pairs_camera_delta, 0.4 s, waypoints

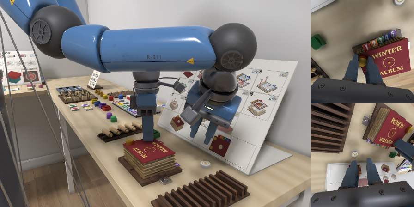R 106 69 519, -7 70 71, -86 -40 31, 24. L -19 87 642, 2 97 26, -2 26 -97, 22. Base. Camera 317, -2 -97 -26

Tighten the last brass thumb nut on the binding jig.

R: position x=+0 y=+0 z=+0 | L: position x=+0 y=+0 z=+0 rotation rx=+0.6 ry=+30.7 rz=+8.3 grip=-10 | base forward=+0 left=+0 turn_left=+0.0
